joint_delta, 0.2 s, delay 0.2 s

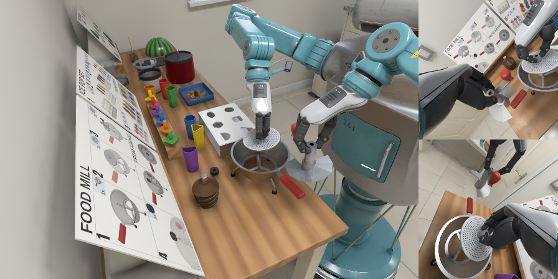R joints 139 56 -105 132 99 -53 22, 436 -124 961, 0 0 -100, 57 82 0, 11, tips 15 34 124, 24 59 125, 6 61 125. L joints 134 30 -80 126 87 -90 84, 432 48 1032, -1 0 -100, -97 25 1, 13, tips 15 -33 125, 23 -61 125, 7 -61 126. Torso joints 163. Base. Camera 798 333 1404, -31 -71 -63, -89 46 -8

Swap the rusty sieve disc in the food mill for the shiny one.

R514480488545399488571489t501515495i499493497m500491496 L501500500500500500500487t502480493i498510497m499511495 B500500500
